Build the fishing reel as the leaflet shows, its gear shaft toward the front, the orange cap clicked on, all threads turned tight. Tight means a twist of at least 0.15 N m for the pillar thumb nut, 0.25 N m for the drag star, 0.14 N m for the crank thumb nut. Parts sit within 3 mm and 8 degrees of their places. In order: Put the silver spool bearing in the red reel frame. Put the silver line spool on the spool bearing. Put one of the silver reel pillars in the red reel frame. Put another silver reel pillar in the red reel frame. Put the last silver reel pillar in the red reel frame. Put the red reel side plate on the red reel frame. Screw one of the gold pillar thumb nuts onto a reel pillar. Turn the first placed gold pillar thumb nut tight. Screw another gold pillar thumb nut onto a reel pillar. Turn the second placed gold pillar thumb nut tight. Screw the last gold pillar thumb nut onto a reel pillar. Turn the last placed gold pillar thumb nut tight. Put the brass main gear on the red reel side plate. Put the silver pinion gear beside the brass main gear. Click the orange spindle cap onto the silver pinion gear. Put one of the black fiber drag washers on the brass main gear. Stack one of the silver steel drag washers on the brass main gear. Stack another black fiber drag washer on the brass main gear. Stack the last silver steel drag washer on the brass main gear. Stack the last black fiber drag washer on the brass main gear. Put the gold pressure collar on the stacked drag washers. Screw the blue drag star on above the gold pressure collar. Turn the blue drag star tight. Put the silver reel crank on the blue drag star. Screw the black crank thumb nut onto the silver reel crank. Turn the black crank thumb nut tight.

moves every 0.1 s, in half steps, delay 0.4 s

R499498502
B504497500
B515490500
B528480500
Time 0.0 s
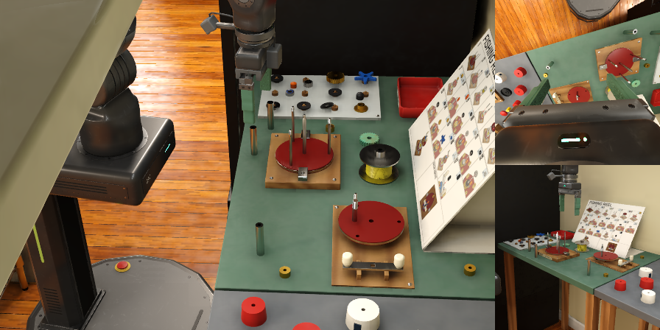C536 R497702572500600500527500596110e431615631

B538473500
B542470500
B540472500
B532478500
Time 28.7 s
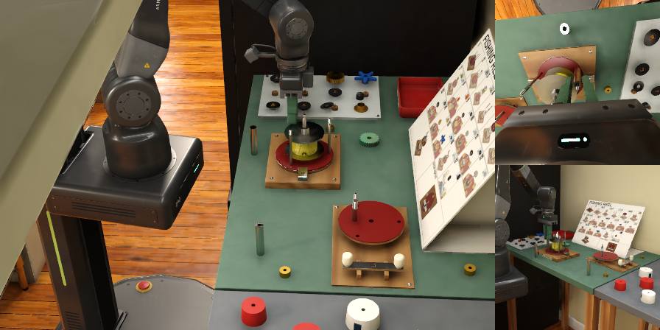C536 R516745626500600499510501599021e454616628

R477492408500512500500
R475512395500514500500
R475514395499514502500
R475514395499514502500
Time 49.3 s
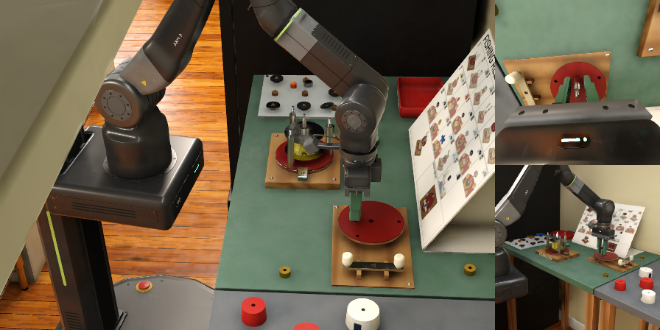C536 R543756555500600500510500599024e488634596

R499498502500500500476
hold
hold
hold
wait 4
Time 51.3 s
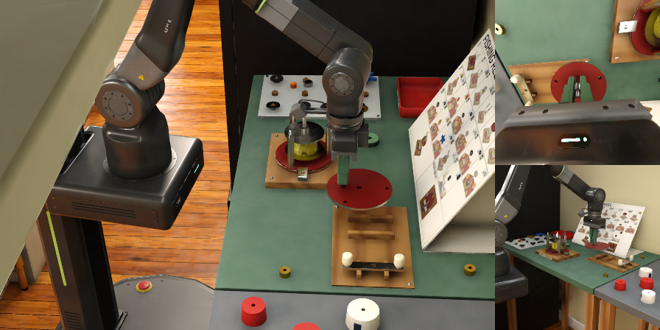C536 R535740570500600500510500599009e471622608

R456470592
R455482594
R455492594
R456500589
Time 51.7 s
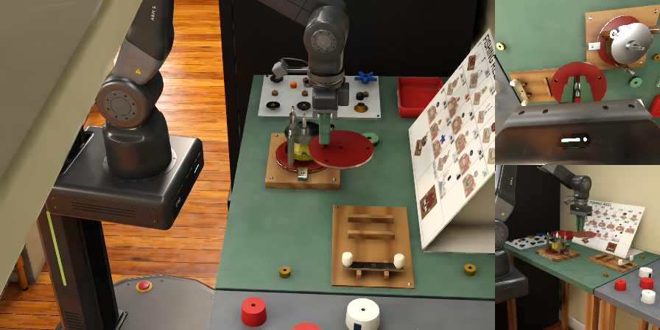C536 R527728586500600500510500599009e455616617

R464508575
R474512554
R486508528
R495502509
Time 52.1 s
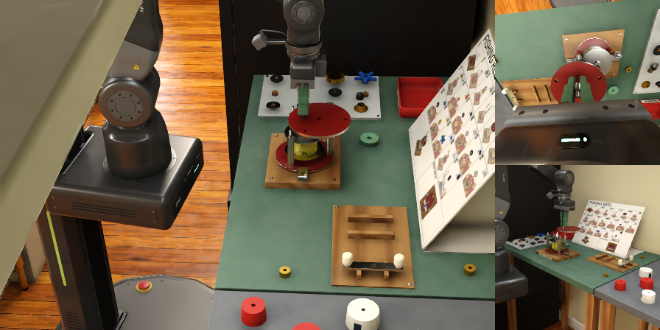C536 R518724606500600500510500599009e442613622

hold
hold
hold
hold
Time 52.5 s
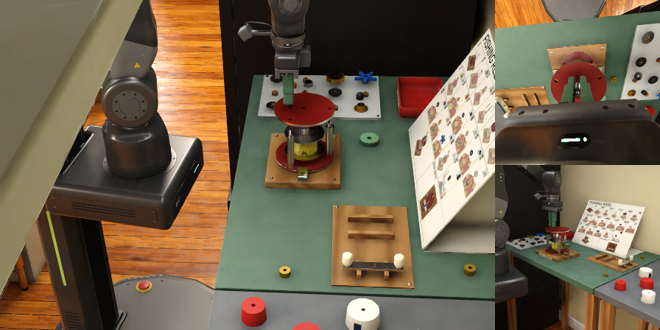C536 R513726615500600500510500599009e439613622

R501500498
hold
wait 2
R498506499
R498512499498498499500
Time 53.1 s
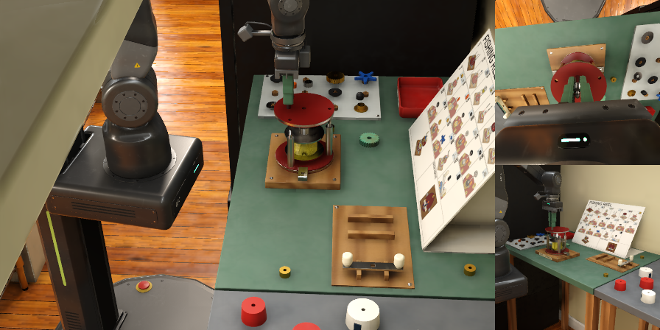C536 R513727615500600500510500599009e439613622

R500516500
R500516500
R498520499
R498522499
R500522500
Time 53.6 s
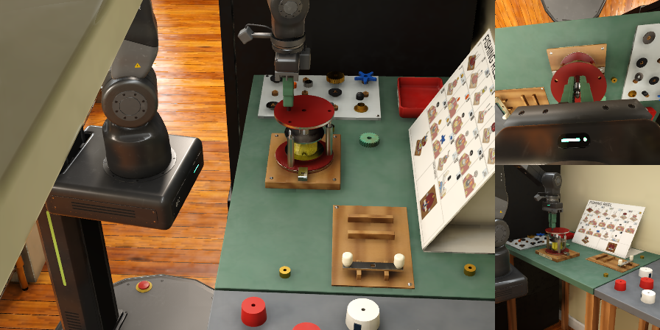C536 R513729615500600500509500600009e441613623

R500520500
R497512500
hold
hold
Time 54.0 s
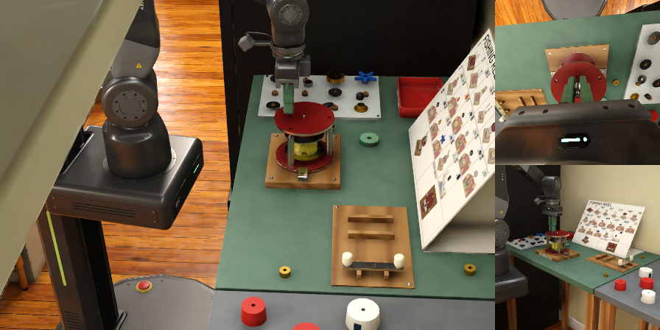C536 R513733615500600500509500600009e445614623

hold
R500500500500500500510
R500500500500500500507
hold
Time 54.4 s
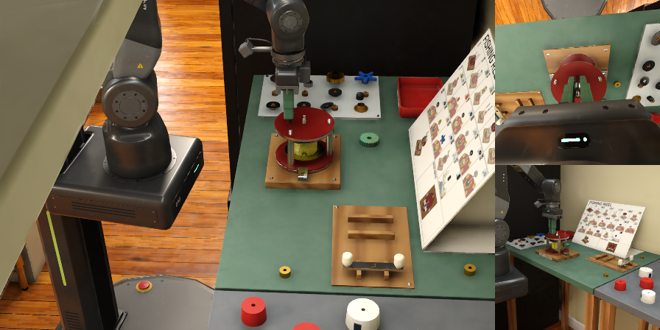C536 R513736615500600500509500600009e446614623

hold
hold
hold
hold
hold
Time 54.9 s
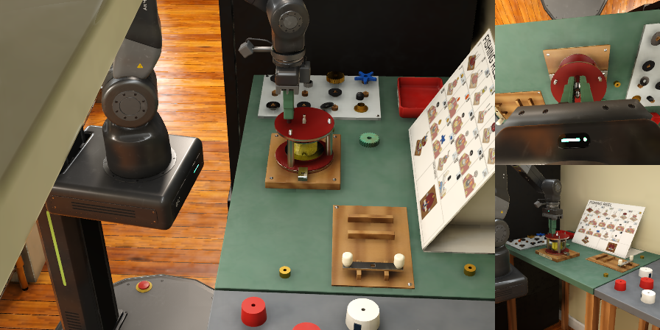C536 R513736615500600500509500600016e446614623

R498474499500500500518
R498444499
R500416497
R498408490500498500500
R496444456500492500500
R492494421500488500500
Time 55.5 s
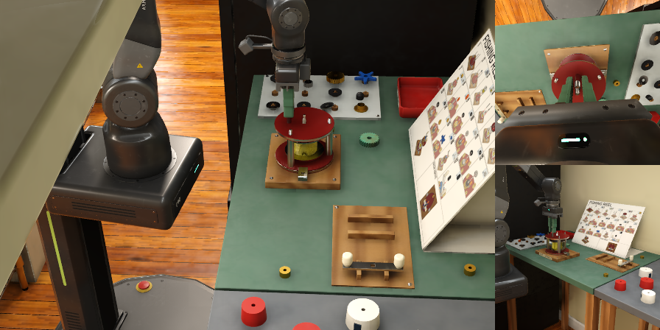C536 R513730615500600500509500600016e441613623

R492530403502484501500
R492544400500484500500
R492550400499484502500
R492552400497484500500
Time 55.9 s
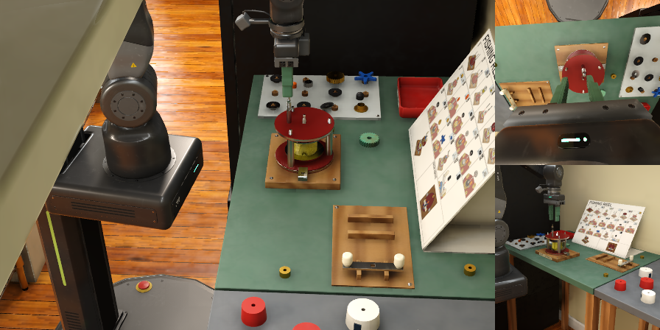C536 R512719606501600500504500600034e434613621

R492552400497482500500
R489550400500482500500
R489550400500484500500
R491550399497484500500
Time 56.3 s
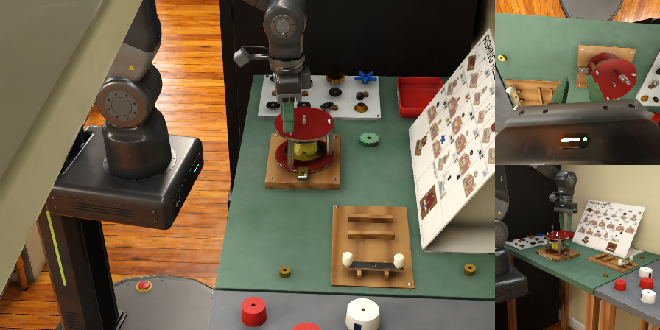C536 R511728585500600501493499600034e445614617

R492550400497484500500
R492550400498484499500
R489552400498482499500
R489552400497482500500
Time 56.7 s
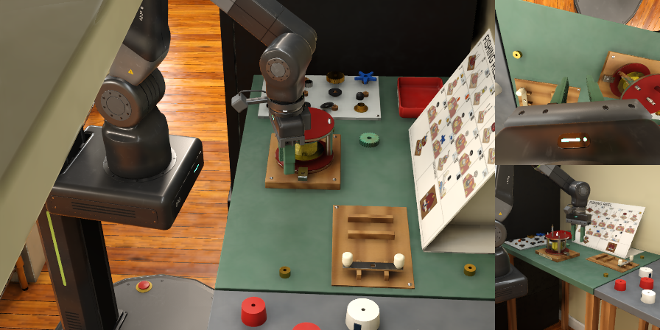C536 R510739564500600501480499598034e457617607

R491550401497484500500
R492550406497486500500
R492548424500488500500
R494540447500490500500
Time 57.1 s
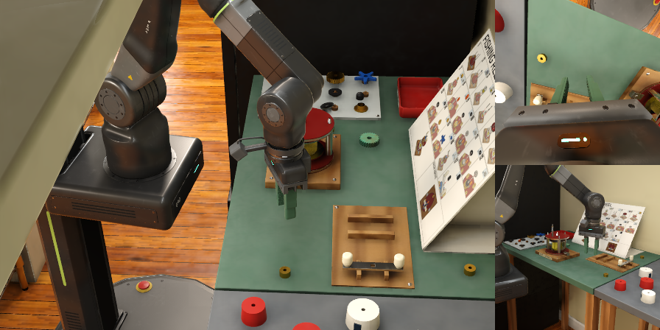C536 R508749543500600501468499595034e468624592

R497522473
R498508493497498500500
R497500503
hold
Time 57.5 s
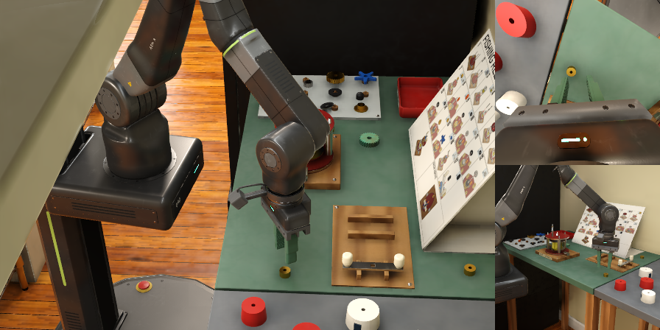C536 R507759526500600501460499592034e474632579

hold
hold
hold
R499498504
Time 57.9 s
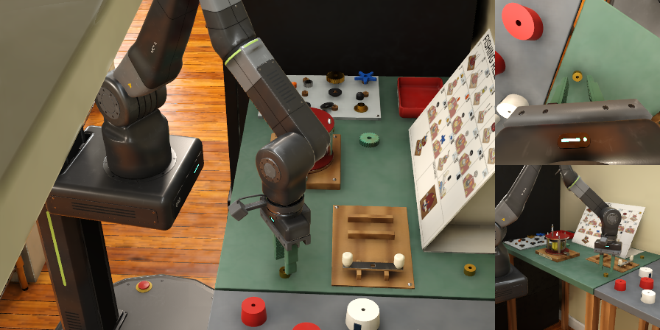C536 R507760525500600500459500591034e475633578

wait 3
R496512502
R496524502
R497528500
R499522502
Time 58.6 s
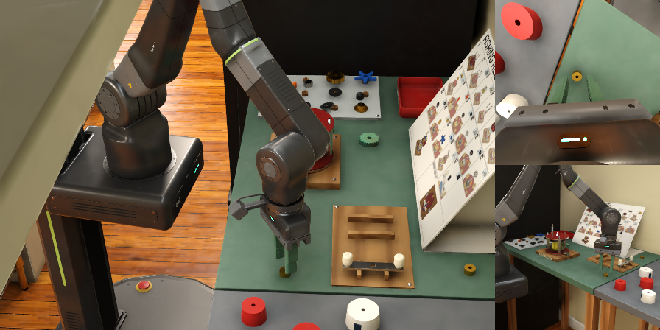C536 R507760525500600500459500591034e475633578

hold
hold
R499498502
hold
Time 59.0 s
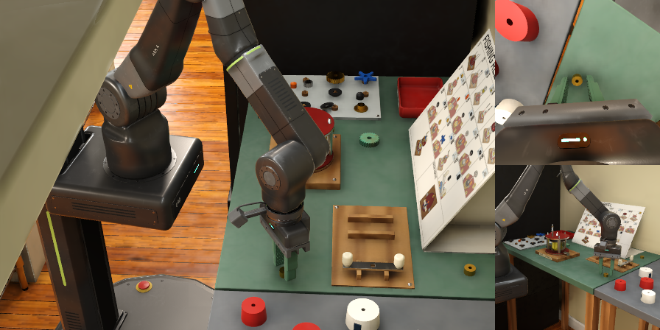C536 R507766525500600500459500591034e477635576

R499498502500500500466
hold
hold
hold
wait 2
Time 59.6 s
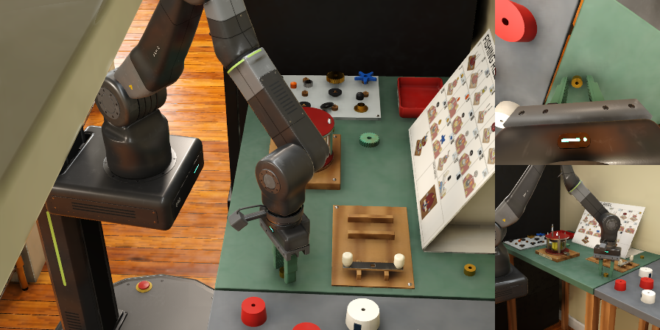C536 R507766525500600500459500591034e477635576

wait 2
R500480516500480500500
R502460534500460500500
R504442556498446499500
R506434575500438500500
R507432583500430500500
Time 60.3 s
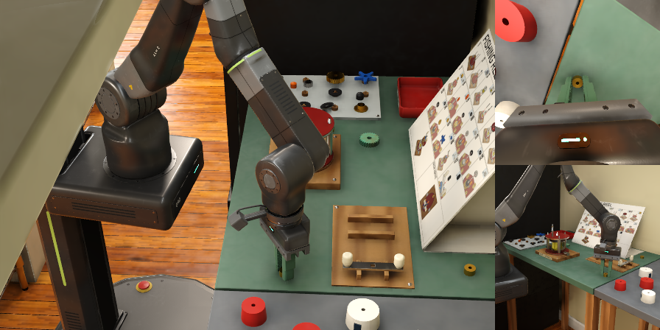C536 R507766525500600500458500591018e477635577

R507434586502424501500
R507436586503422500500
R507438589503422500500
R507446592500422500500
